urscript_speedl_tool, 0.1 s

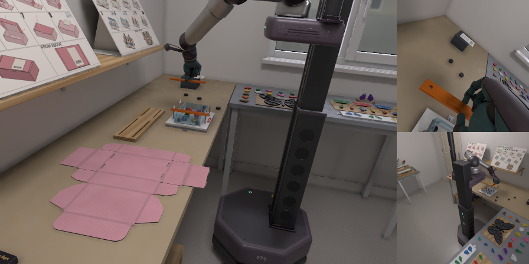R -23 351 1343, 0 100 0, 22 0 97, 9, tips 18 30 107, 19 62 108, 6 45 63, -10 42 57, -22 41 51. Base. Camera 1294, 3 42 91, 100 -7 0

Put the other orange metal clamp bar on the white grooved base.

speedl(in_tool([-0.110, -0.084, 0.134, 0.00, 0.00, 0.00]), a=5)
rq_move(255)
set_thumb([0.000, 0.000, 0.000])
set_index([0.000, 0.000, 0.000])
set_middle([0.000, 0.000, 0.000])
set_ring([0.000, 0.000, 0.000])
set_little([0.000, 0.000, 0.000])
set_base([0.000, 0.000, 0.00])
